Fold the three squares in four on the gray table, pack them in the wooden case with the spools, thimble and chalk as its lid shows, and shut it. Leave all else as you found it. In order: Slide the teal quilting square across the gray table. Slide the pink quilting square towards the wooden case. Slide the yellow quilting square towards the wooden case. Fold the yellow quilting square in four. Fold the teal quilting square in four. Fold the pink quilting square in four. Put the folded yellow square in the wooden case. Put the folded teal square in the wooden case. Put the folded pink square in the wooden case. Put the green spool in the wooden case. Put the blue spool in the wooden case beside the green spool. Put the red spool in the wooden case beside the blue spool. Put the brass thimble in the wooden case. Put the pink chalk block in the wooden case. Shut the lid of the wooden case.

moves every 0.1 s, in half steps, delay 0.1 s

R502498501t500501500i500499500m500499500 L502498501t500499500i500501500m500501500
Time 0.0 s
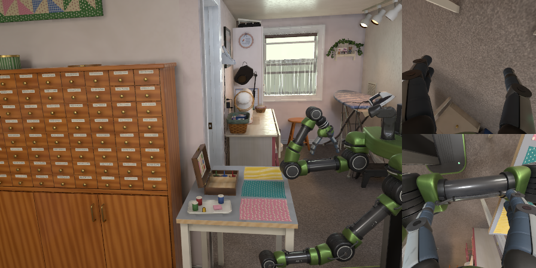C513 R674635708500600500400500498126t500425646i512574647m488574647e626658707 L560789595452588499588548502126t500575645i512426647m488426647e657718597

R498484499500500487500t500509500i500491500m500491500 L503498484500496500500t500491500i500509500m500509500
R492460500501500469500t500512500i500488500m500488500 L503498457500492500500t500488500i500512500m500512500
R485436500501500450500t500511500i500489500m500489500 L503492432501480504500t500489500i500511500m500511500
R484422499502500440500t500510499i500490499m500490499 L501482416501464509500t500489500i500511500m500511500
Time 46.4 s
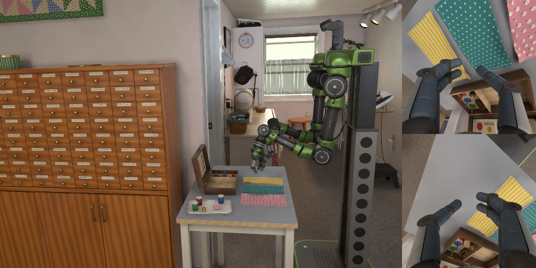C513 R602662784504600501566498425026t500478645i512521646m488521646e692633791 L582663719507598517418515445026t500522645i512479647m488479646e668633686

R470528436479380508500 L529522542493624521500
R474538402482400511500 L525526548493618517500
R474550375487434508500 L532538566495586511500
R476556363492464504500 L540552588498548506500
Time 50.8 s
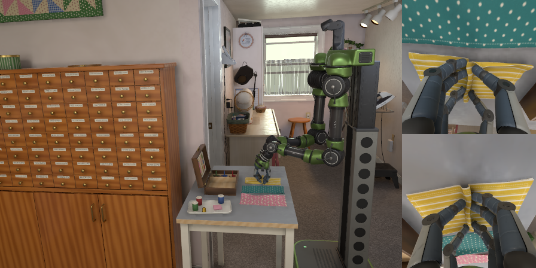C513 R594688756501600491598497480006t500487645i512512646m488508647e691633790 L590688737504600508402503520005t500513646i512489647m488492647e677633681

Rt500504501i500496501m500495500 Lt500495500i500505500m500506500
Rt500504501i500496501m500494500 Lt500495500i500505500m500506500
Rt500499500i500495500m500494499 Lt500500499i500505500m500506499
Rt500499499i500494499 Li500506500
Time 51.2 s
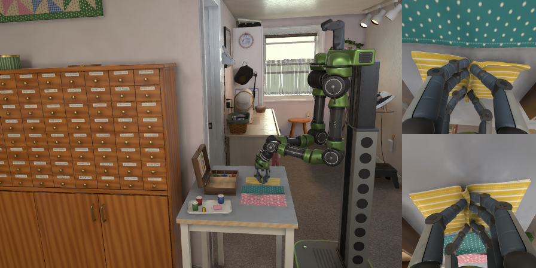C513 R594688756501600491598498480001t500488646i512509647m488505648e691633790 L591688737504600508402503520000t500511646i512493647m488495648e677633681

Ri500494500m500495499 Lt500498499i500501499m500503498
Ri500495500 Lt500491497i500504498m500506497
Ri500499500m500498499 Lt500485494i500507496m500510495
Rt500507498i500497498m500494497 Lt500482493i500511495m500513494
Rt500513495i500493496m500490495 Lt500483493
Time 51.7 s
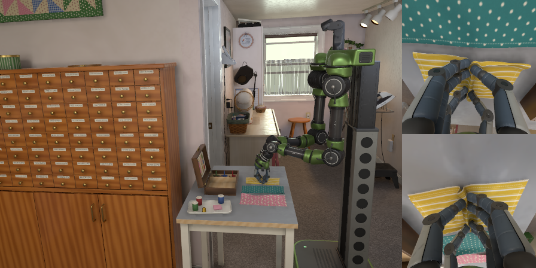C513 R595688756501600491598497480000t500487645i512505646m488503647e691633790 L591689737505600508402503520000t500510645i512494646m488497647e677633681

Rt500516493i500489495m500487493
Ri500490495
hold
hold
R495478503 L494480500
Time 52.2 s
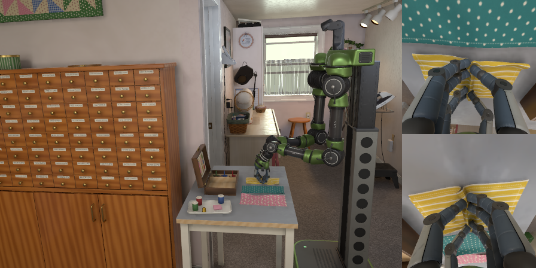C513 R594688756501600491598497480000t500488645i512504646m488503647e691633790 L591688738505600508402503520000t500510645i512494646m488496647e677633681

R484452505 L483454501
R459426510m500487494 L460426506
R440416513 L442414511t500486493
R428412515 L429412513
